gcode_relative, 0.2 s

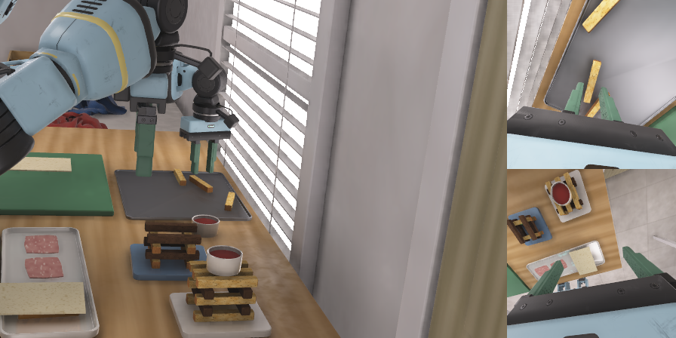R 434 -316 278, 0 0 -100, -1 -100 0, 110. L 611 398 51, 0 0 -100, -93 -38 0, 30. Base. Camera 378 -1410 589, 18 94 -28, 98 -16 10

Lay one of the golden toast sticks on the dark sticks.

T2 G91 G1 X-0.4 Y1.1 Z-16.7 A-0.2 B-0.1 C-0.3 S29.7
